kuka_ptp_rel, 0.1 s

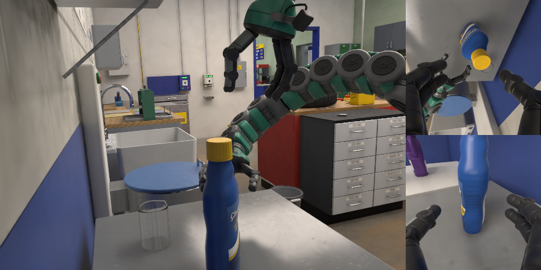R joints -1 17 25 17 39 30 -39, 688 -178 138, 19 96 -20, 98 -18 6, 93, tips 0 -56 145, 12 54 146, -12 54 146. L joints -36 10 6 9 -12 32 -132, 647 -47 363, 27 -12 -96, 89 41 20, 74, tips 0 46 146, 12 -45 147, -12 -45 147. Camera 737 493 384, 0 -98 -18, -100 0 -5

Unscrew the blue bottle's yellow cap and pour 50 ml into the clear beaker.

R: PTP_REL {A1 0.04, A2 0.04, A3 0.08, A4 0.10, A5 0.23, A6 -0.02, A7 0.40}
R: GRIP(93.5)
L: PTP_REL {A1 -0.02, A2 -0.11, A3 0.07, A4 0.21, A5 -0.05, A6 -0.25, A7 -2.29}
L: GRIP(74.3)
